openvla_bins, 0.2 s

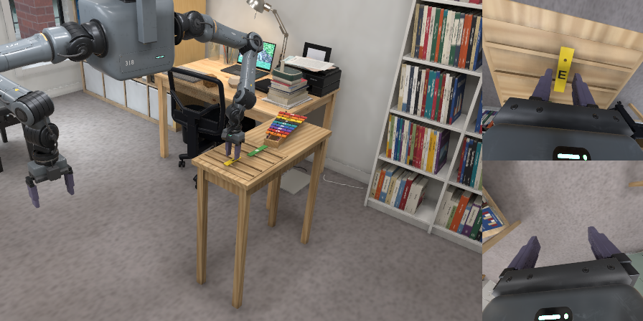R -560 106 1287, -6 87 49, 71 -31 63, 94. L -39 -27 2002, -6 87 49, -79 -34 52, 40. Base. Camera 1808, 6 -87 -49

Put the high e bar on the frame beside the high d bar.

128 128 128 128 128 128 255 127 140 135 128 128 128 109 128 128 128
